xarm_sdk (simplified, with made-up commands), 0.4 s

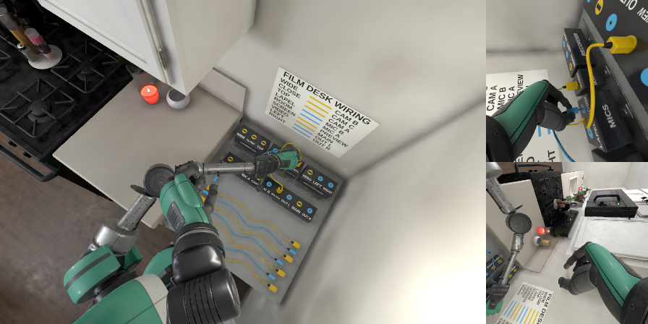R 407 134 583, 70 24 -67, -32 95 1, 10, tips 15 29 125, 15 65 125, 6 44 74, -10 40 66, -21 39 60. L 810 151 101, 62 44 -65, -60 80 -3, 1, tips 17 -35 124, 17 -56 126, 7 -45 62, -10 -43 55, -22 -42 51. Base. Camera 355 17 1028, 29 22 -93, 77 -63 8
right.set_servo_cartesian([406.5, 134.4, 582.6, 179.3, 48.0, -161.7])
right.set_gripper_position(87)
right.move_thumb(14.7, 29.4, 124.7)
right.move_index(15.2, 64.6, 125.4)
right.move_middle(6.3, 44.0, 74.2)
right.move_ring(-9.7, 40.2, 65.8)
right.move_little(-21.3, 39.4, 59.7)
left.set_servo_cartesian([809.9, 151.5, 100.7, -177.2, 49.1, -141.0])
left.set_gripper_position(6)
left.move_thumb(17.1, -35.0, 124.0)
left.move_index(17.1, -56.4, 125.9)
left.move_middle(6.6, -44.9, 61.9)
left.move_ring(-9.8, -43.4, 55.2)
left.move_little(-22.2, -42.3, 50.7)
base.move(0.0, 0.0, 0.0)

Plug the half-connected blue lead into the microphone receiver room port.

right.set_gripper_position(86)
right.move_index(14.3, 64.2, 125.3)
right.move_middle(6.3, 43.6, 73.4)
right.move_ring(-9.8, 40.5, 65.6)
right.move_little(-21.1, 39.5, 59.7)
left.set_servo_cartesian([809.3, 152.2, 96.9, -177.2, 49.2, -141.1])
left.set_gripper_position(0)
left.move_thumb(17.4, -49.5, 119.0)
left.move_index(19.0, -40.7, 119.7)
left.move_middle(6.6, -44.9, 61.8)
left.move_ring(-10.0, -42.8, 55.7)
left.move_little(-21.8, -42.3, 50.8)
